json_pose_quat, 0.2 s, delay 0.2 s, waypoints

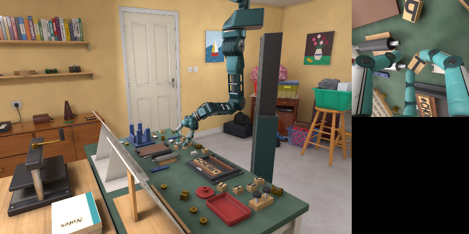R 331 221 69, 34 22 -91, -94 2 -34, 37, tips 0 -26 152, 24 14 153, -24 14 153. Base. Camera 52 1331 526, 27 -93 -26, -96 -27 -3
{"arm": {"position": [0.331, 0.221, 0.069], "rotation": [0.203, -0.698, 0.685, -0.044], "gripper": 0.037, "thumb": [0.000, -0.026, 0.152], "index": [0.024, 0.014, 0.153], "middle": [-0.024, 0.014, 0.153]}, "base": [0.000, 0.000, 0.000]}

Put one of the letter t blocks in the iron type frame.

{"arm": {"position": [0.316, 0.229, 0.077], "rotation": [0.222, -0.520, 0.819, 0.100], "gripper": 0.022, "index": [0.020, 0.012, 0.152], "middle": [-0.022, 0.012, 0.153]}, "base": [0.000, 0.000, -0.001]}
